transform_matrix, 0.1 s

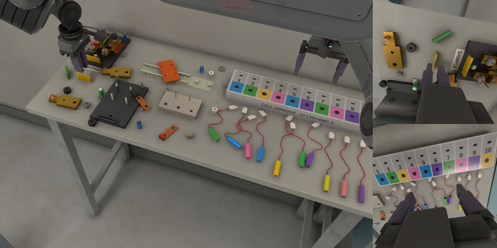R 367 -154 185, 0 0 -100, 0 -100 0, 94. L 274 556 65, 0 0 -100, 100 -2 0, 14. Base. Camera -435 -39 819, 61 20 -77, 33 -94 2
right matrix: 1.000 0.000 0.000 0.367 0.000 -1.000 0.000 -0.154 0.000 0.000 -1.000 0.185; gripper: 0.094
left matrix: 0.024 1.000 -0.002 0.274 1.000 -0.024 0.002 0.556 0.002 -0.002 -1.000 0.065; gripper: 0.014
base: 0.000 0.000 0.000

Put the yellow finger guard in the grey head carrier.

left matrix: 0.024 1.000 -0.002 0.274 1.000 -0.024 0.002 0.557 0.002 -0.002 -1.000 0.058
